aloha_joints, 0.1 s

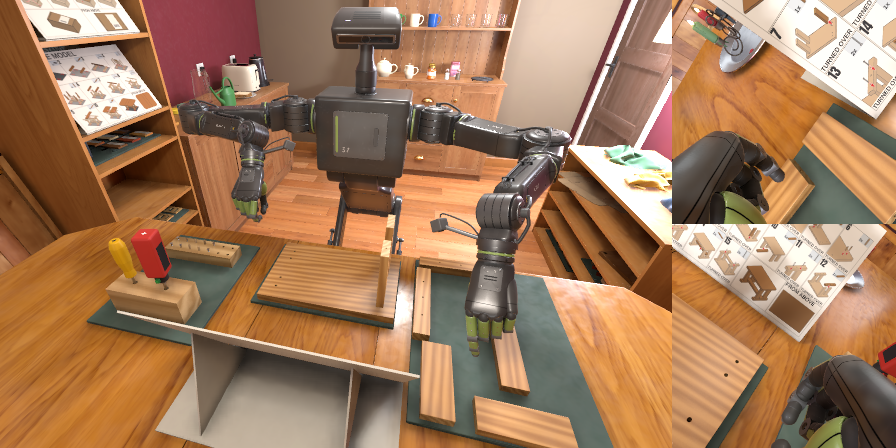R joints 91 73 -88 140 61 -71 69, 386 -211 923, -1 10 -100, 100 8 -1, 5, tips 17 32 106, 18 61 108, 6 43 74, -10 40 66, -21 39 60. L joints 96 51 -100 81 73 -56 20, 618 324 901, 0 20 -98, -97 23 5, 46, tips 15 -5 124, 15 -88 126, 6 -43 74, -10 -40 66, -21 -39 59. Torso joints 348. Base. Camera 1055 164 1397, -81 -20 -56, -24 97 0
[1.672, 0.883, -1.743, 1.409, 1.277, -0.972, 0.341, 0.48, 0.015, -0.005, 0.124, 0.015, -0.088, 0.126, 0.006, -0.043, 0.074, -0.010, -0.040, 0.066, -0.021, -0.039, 0.059, 1.591, 1.270, -1.541, 2.447, 1.060, -1.243, 1.211, 0.05, 0.017, 0.032, 0.106, 0.018, 0.061, 0.108, 0.006, 0.043, 0.074, -0.010, 0.040, 0.066, -0.021, 0.039, 0.060, 0.348, 0.000, 0.000, 0.000]

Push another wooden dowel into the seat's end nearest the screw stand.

[1.613, 0.718, -1.758, 1.156, 1.162, -0.946, 0.418, 0.47, 0.015, -0.005, 0.124, 0.015, -0.087, 0.125, 0.006, -0.043, 0.074, -0.010, -0.040, 0.066, -0.021, -0.039, 0.059, 1.550, 1.323, -1.563, 2.447, 0.946, -1.315, 1.280, 0.05, 0.018, 0.033, 0.106, 0.018, 0.061, 0.108, 0.006, 0.044, 0.074, -0.010, 0.040, 0.067, -0.021, 0.039, 0.059, 0.349, 0.000, 0.000, 0.000]
